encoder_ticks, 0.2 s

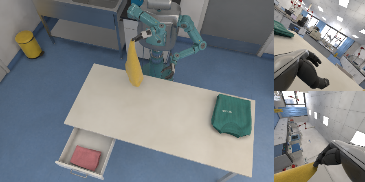R joints 143 -10 -115 71 57 -115 69, 531 -82 1411, 31 -81 -50, 66 -19 73, 0, tips 2 55 120, 19 32 117, 11 59 128. L joints 1 41 -36 124 138 41 -24, 468 164 971, 68 -70 -21, -72 -69 0, 55, tips 15 -12 124, 21 -82 125, 4 -82 125. Torso joints 348. Base. Camera 1687 303 2678, -49 -17 -85, -27 96 -3
3674,1933,743,2852,2695,734,2837,0,2,55,120,19,32,117,11,59,128,2060,2514,1639,3461,3614,2513,1778,55,15,-12,124,21,-82,125,4,-82,125,348,0,0,2048

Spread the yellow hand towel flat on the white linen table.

3675,1940,743,2859,2695,735,2839,0,19,81,106,18,28,114,5,39,118,2064,2511,1635,3461,3615,2517,1773,55,15,-12,124,21,-82,125,4,-82,125,348,-2,15,2048
